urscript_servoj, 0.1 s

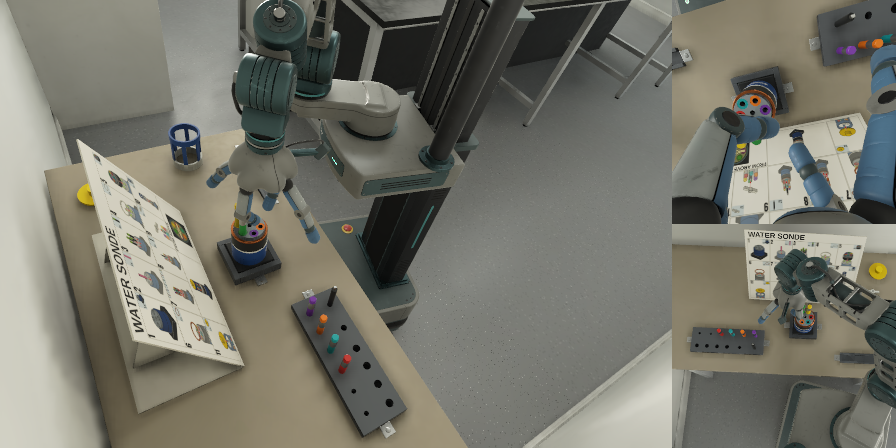R joints 14 -76 16 100 0 64 19, 401 296 227, 0 0 -100, 73 68 0, 22, tips 0 -20 156, 111 0 148, 0 21 157, -110 0 149. Torso joints 589. Camera 525 795 819, -32 -57 -76, -94 31 16
servoj([0.2462, -1.3283, 0.2864, 1.7368, 0.0032, 1.1206, 0.3273])
rq_move(221)
set_thumb([0.000, -0.020, 0.156])
set_index([0.111, 0.000, 0.148])
set_middle([0.000, 0.021, 0.157])
set_ring([-0.110, 0.000, 0.149])
set_torso([0.589])

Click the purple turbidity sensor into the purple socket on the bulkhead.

servoj([0.1238, -1.3380, 0.3604, 1.6895, 0.0018, 1.0937, 0.4432])
rq_move(216)
set_thumb([0.000, -0.022, 0.157])
set_index([0.121, 0.000, 0.140])
set_ring([-0.123, 0.000, 0.139])
